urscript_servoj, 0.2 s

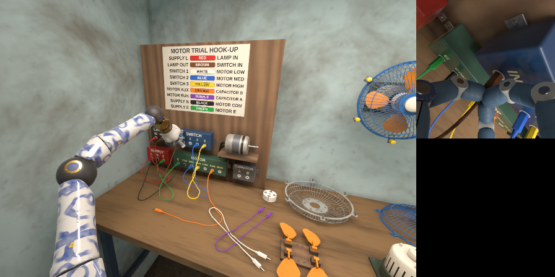R joints 122 -54 84 66 66 64 47, 705 149 209, 70 -5 -71, 31 -88 37, 0, tips 0 -9 133, 3 3 129, -9 6 133. Torso joints 326. Base. Camera -65 -306 547, 88 35 -33, 37 -93 2
servoj([2.1233, -0.9360, 1.4724, 1.1589, 1.1560, 1.1236, 0.8122])
rq_move(255)
set_thumb([0.000, -0.009, 0.133])
set_index([0.003, 0.003, 0.129])
set_middle([-0.009, 0.006, 0.133])
set_torso([0.326])
set_base([0.000, 0.000, 0.0000])

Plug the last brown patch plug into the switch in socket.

servoj([2.1495, -0.9455, 1.4855, 1.1302, 1.1636, 1.1195, 0.8231])
rq_move(220)
set_thumb([0.000, 0.013, 0.113])
set_index([-0.017, -0.010, 0.105])
set_middle([0.018, -0.011, 0.102])
set_base([0.000, 0.000, 0.0003])
